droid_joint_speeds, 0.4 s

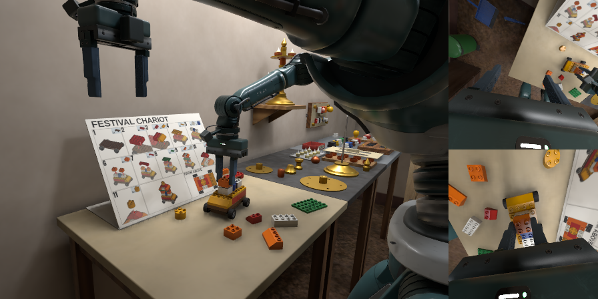R joints 92 10 -114 86 -85 66 -26, 447 3 99, -1 3 -100, 98 19 -1, 30. L joints 106 65 -85 104 -79 107 51, 423 332 344, 1 0 -100, 19 -98 0, 88. Torso joints 424. Base. Camera -24 586 346, 62 -76 -21, -77 -64 3

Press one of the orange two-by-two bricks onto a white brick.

[-0.06, -0.02, -0.03, -0.06, -0.03, -0.04, -0.02, 1.00, 0.00, -0.01, 0.00, -0.02, 0.00, 0.00, -0.01, 0.20, -0.001, 0.000, 0.000, 0.000]
